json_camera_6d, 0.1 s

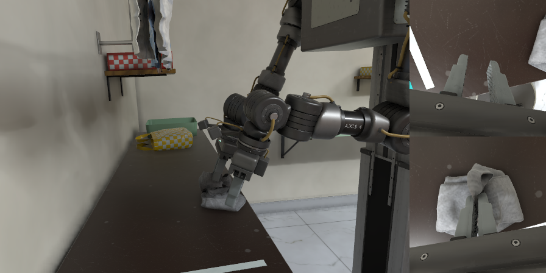R 33 115 840, -31 91 28, -7 -32 95, 4. L 62 136 641, -28 91 30, 30 -21 93, 28. Base. Camera 1162, -4 -98 -20
{"right": {"position": [0.033, 0.115, 0.840], "rotation": [-0.947, -0.277, -0.162, -0.069, -0.317, 0.946], "gripper": 0.004}, "left": {"position": [0.062, 0.136, 0.641], "rotation": [-0.909, -0.355, 0.218, 0.304, -0.209, 0.929], "gripper": 0.028}, "base": [0.000, 0.000, 0.000]}

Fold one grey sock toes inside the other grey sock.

{"right": {"position": [0.035, 0.128, 0.825], "rotation": [-0.949, -0.284, -0.137, -0.035, -0.338, 0.941], "gripper": 0.005}, "left": {"position": [0.062, 0.136, 0.641], "rotation": [-0.909, -0.355, 0.218, 0.304, -0.210, 0.929], "gripper": 0.028}, "base": [0.000, 0.000, 0.000]}
